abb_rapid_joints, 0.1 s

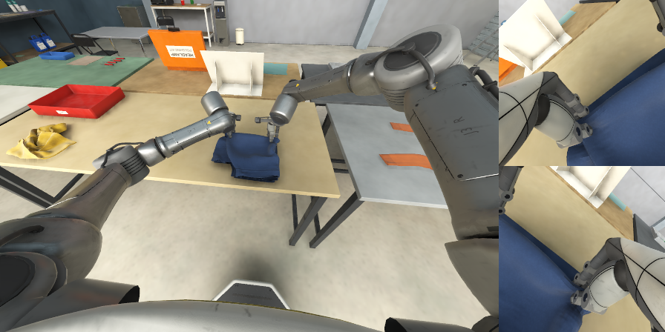R joints 102 27 -121 64 -92 34 -115, 768 -32 81, 0 0 -100, 100 7 0, 4, tips 16 33 135, 26 51 135, 9 54 137, -12 52 131. L joints 55 37 -51 88 37 -72 51, 777 161 81, -1 0 -100, -100 9 1, 3, tips 16 -35 134, 25 -54 136, 8 -56 137, -11 -53 132. Torso joints 715. Base. Head 6 49. Camera 135 9 591, 65 6 -75, 10 -100 0
T_ROB_R: MoveAbsJ [101.9,27.2,-120.7,64.1,-92.0,34.1,-114.8], vmax, fine, tool0;
T_ROB_R: g_MoveTo 3.9;
T_ROB_R: Set_thumb [15.5,32.6,134.8];
T_ROB_R: Set_index [25.6,51.1,134.7];
T_ROB_R: Set_middle [9.3,54.3,136.8];
T_ROB_R: Set_ring [-11.8,52.2,131.3];
T_ROB_L: MoveAbsJ [54.7,36.6,-51.2,88.1,36.6,-72.0,50.7], vmax, fine, tool0;
T_ROB_L: g_MoveTo 3.1;
T_ROB_L: Set_thumb [16.1,-35.5,133.8];
T_ROB_L: Set_index [25.0,-53.9,135.6];
T_ROB_L: Set_middle [7.8,-55.6,136.8];
T_ROB_L: Set_ring [-11.1,-52.8,132.3];
Set_torso [715.4];
Set_base [0.0,0.0,0.0];
Set_head [5.6,48.7];

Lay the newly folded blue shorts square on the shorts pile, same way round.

T_ROB_R: MoveAbsJ [99.7,26.2,-120.0,60.4,-90.9,33.6,-117.8], vmax, fine, tool0;
T_ROB_R: g_MoveTo 0.5;
T_ROB_R: Set_thumb [20.5,70.6,119.2];
T_ROB_R: Set_index [20.0,34.2,126.1];
T_ROB_R: Set_middle [5.6,42.1,130.0];
T_ROB_R: Set_ring [-11.5,48.1,129.3];
T_ROB_L: MoveAbsJ [55.0,35.3,-51.6,84.5,36.2,-69.7,49.7], vmax, fine, tool0;
T_ROB_L: g_MoveTo 0.0;
T_ROB_L: Set_thumb [20.1,-67.6,120.0];
T_ROB_L: Set_index [19.7,-33.7,125.5];
T_ROB_L: Set_middle [5.6,-42.7,130.1];
T_ROB_L: Set_ring [-11.0,-51.8,131.4];
Set_base [0.0,0.1,0.0];
